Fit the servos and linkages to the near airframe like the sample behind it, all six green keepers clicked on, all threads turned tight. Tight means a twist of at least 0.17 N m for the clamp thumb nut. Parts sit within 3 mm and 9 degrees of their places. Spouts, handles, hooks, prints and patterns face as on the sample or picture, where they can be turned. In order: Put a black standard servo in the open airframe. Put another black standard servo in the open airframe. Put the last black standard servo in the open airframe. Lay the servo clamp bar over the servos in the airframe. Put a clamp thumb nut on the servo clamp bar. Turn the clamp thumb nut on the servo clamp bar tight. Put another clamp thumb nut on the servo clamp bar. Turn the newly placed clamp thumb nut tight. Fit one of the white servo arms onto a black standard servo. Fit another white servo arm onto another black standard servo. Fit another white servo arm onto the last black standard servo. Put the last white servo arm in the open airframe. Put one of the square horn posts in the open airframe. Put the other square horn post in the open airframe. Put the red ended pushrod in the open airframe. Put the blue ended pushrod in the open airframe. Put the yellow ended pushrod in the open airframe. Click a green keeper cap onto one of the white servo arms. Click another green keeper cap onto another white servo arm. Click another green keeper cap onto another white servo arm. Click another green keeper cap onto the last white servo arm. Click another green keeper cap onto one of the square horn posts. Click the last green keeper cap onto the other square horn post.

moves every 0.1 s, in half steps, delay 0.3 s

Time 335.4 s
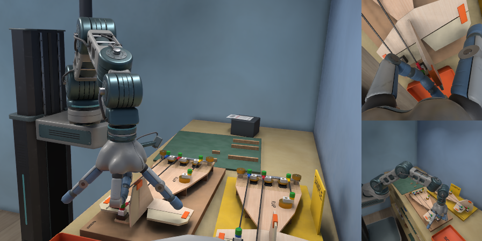C514 R471596433500600500496500400000t500493627i622500640m500508627r378500640e444505495

R500524500t500503499i493500505m500495498r507500505
R500528500i493500505r507500505
R500532500i493500505m500496499r507500505
R500536500i493500505r507500505
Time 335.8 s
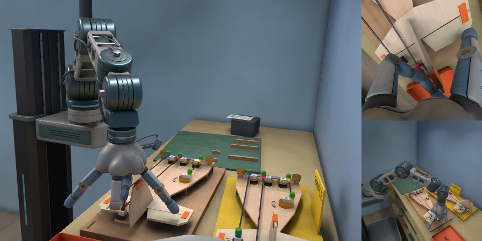C514 R471597432500600499496499400000t500493625i615500646m500507625r383500644e444505494

R500536500t500502502i493500504r507500505
Rr507500504
R500534500r505500503
Ri496500502
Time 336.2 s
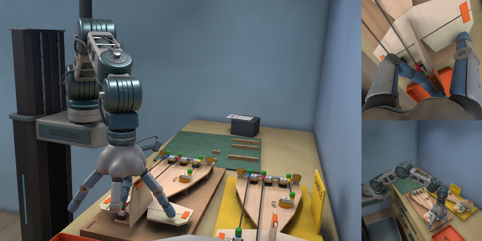C514 R471598432500600499496499400000t500494622i607500651m500507622r391500650e444506494

Ri496500502r504500502
R500528500t500503502i497500501m500493500r501500500
R500520500t500506500m500490496
R500510500t500506499i499500500r502500501
